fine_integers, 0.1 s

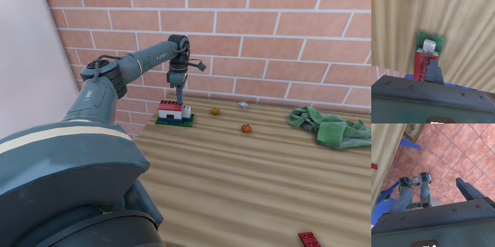R 330 -301 278, 0 0 -100, 0 -100 0, 110. L 451 617 109, 0 -1 -100, -70 -71 0, 0. Base. Head 54 34. Camera 82 72 446, 49 67 -57, 81 -59 0
33014,-30072,27807,-31414,17,9,11000,45070,61727,10908,28994,-11945,43,0,0,0,0,9400,6013

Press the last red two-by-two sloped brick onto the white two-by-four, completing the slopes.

32983,-30119,27781,-31410,21,4,11000,45096,57972,12513,28999,-11936,66,31,-3,0,3,9393,6012
